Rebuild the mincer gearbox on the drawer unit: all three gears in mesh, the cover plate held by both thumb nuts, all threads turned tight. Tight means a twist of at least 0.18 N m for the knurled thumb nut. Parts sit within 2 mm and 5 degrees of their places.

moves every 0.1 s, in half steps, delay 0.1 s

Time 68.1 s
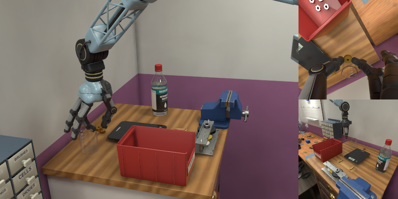C521 R454621517496600504414499448020t500476676i530600674m500519678r470603673e526485451

R618474549500524497500
R621478550500524497500t500508498m500488496r500496502
R621482550502524499500
R621486550502524499500e517454523
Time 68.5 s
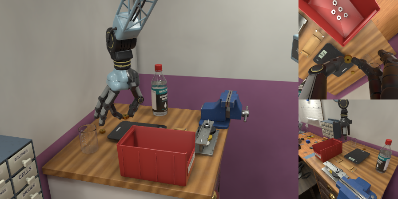C521 R478615527497600504407499464019t500477676i530595676m500519678r470597675e531471452

R621490550500526497500e515458530
R622492551500526497500e513464537
R621496552500524497500e510468539
R621500550500524497500t500506498i500499501m500489497r500499500e508474546
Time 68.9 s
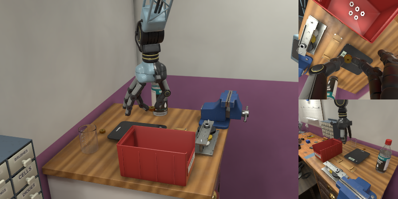C521 R503613537498600505402499481019t500477676i530595676m500519678r470595676e534461459

R621504550500524497500t500507498m500488496e506478553
R621510550500524497500t500506498m500489496e504484560
R621514550500524497500t500507498m500488496
R620524548500524497500t500505498i500501500m500492497
